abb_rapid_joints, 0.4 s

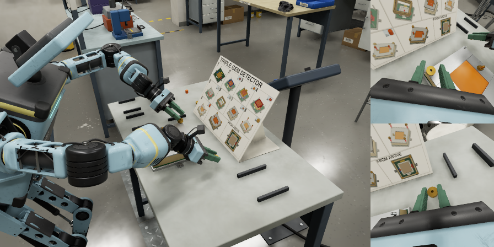R joints 128 34 -116 88 -135 39 75, 727 -178 56, 79 15 -60, 19 -98 0, 24. L joints 122 39 -100 108 -134 45 60, 626 82 91, 69 -40 -60, -50 -87 0, 34. Torso joints 390. Base. Camera 554 -1004 749, 7 84 -54, 99 -12 -5
T_ROB_R: MoveAbsJ [128.4,33.8,-115.9,88.1,-135.3,38.9,74.7], vmax, fine, tool0;
T_ROB_R: g_MoveTo 24.3;
T_ROB_L: MoveAbsJ [122.3,39.0,-99.8,108.2,-133.8,45.5,60.5], vmax, fine, tool0;
T_ROB_L: g_MoveTo 34.2;
Set_torso [390.4];
Set_base [0.0,0.0,0.0];

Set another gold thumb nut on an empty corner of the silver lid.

T_ROB_R: MoveAbsJ [132.9,31.5,-115.5,93.0,-132.8,44.6,77.4], vmax, fine, tool0;
T_ROB_R: g_MoveTo 0.0;
T_ROB_L: MoveAbsJ [122.4,39.0,-99.8,108.1,-133.7,45.4,60.4], vmax, fine, tool0;
